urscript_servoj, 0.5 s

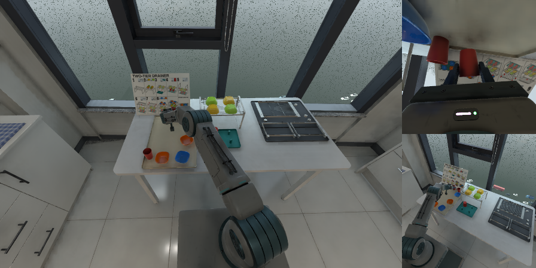R joints -19 76 17 54 -102 31 92, 841 296 72, 81 -3 -59, -10 98 -19, 46. Torso joints 531. Base. Camera 2 146 790, 66 -4 -75, -6 -100 0
servoj([-0.3396, 1.3258, 0.2888, 0.9430, -1.7748, 0.5357, 1.5974])
rq_move(147)
set_torso([0.531])
set_base([0.000, 0.000, 0.0000])

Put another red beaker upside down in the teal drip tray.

servoj([-0.3984, 1.3134, 0.2427, 0.9532, -1.7168, 0.5931, 0.8517])
rq_move(152)
set_base([0.000, 0.000, -0.0002])
